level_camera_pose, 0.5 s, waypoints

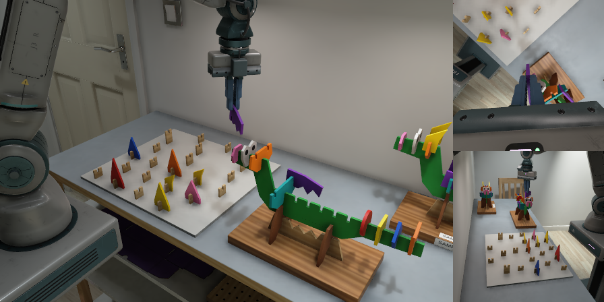R 9 346 862, -4 100 -4, 96 5 28, 5. Base. Camera 653, -1 48 88, 100 2 0
R502586465496600496596505528005 B500500500

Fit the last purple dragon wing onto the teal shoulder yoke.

R517587437499600499573502569000
